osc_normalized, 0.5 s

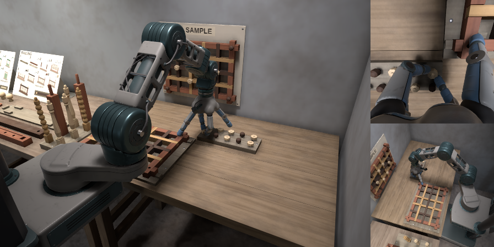R 592 -123 843, 0 0 -100, 63 78 0, 19, tips 0 -19 156, 111 0 148, 0 20 157, -110 0 149. Base. Camera -240 -612 1410, 71 51 -48, 56 -82 -3

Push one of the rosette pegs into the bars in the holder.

[-0.310, 0.181, 0.263, 0.000, 0.000, 0.000, 0.95, 0.000, -0.010, 0.009, -0.006, 0.000, 0.002, 0.000, 0.013, 0.013, 0.036, 0.000, 0.021, 0.000, 0.000, 0.000]
